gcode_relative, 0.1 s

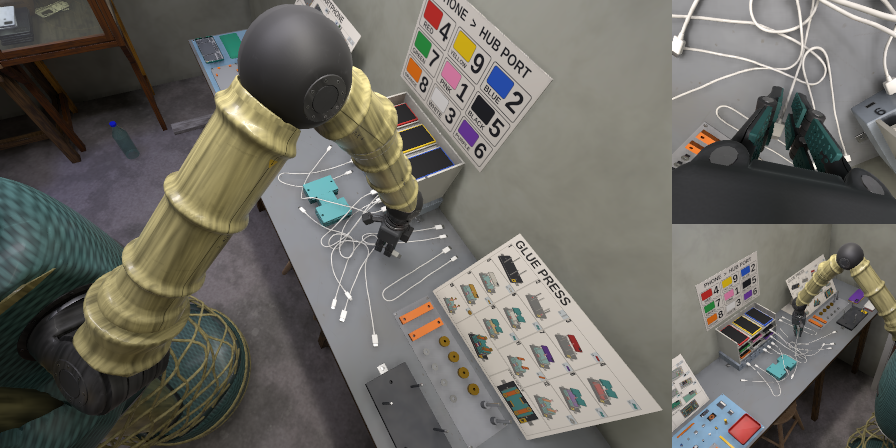R 656 -445 79, 1 -5 -100, 99 10 0, 15. Base. Camera 191 -501 943, 44 21 -87, 59 -80 10

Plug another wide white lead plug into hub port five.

G91 G1 X-1.5 Y22.8 Z12.5 A0.0 B0.0 C4.4 S0.3
